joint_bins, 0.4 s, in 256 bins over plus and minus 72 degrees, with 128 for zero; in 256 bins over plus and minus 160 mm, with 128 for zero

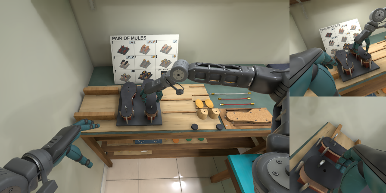R joints 57 90 -65 114 97 -45 -24, 479 -384 987, 6 -4 -100, 74 67 2, 48, tips 16 15 125, 23 79 125, 7 77 125, -10 43 56. L joints 36 7 -28 120 50 -93 19, 437 -51 1107, -14 -39 -91, -70 69 -18, 96, tips 15 12 123, 21 -106 124, 4 -106 125, -13 -107 122. Torso joints 363. Head -46 50. Camera 213 -56 1523, 44 -46 -77, -72 -69 0

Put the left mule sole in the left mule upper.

127 128 127 128 128 129 128 90 128 128 128 128 128 128 128 128 128 128 128 128 128 128 128 128 128 128 128 255 128 128 128 128 128 128 128 128 128 128 128 128 128 128 128
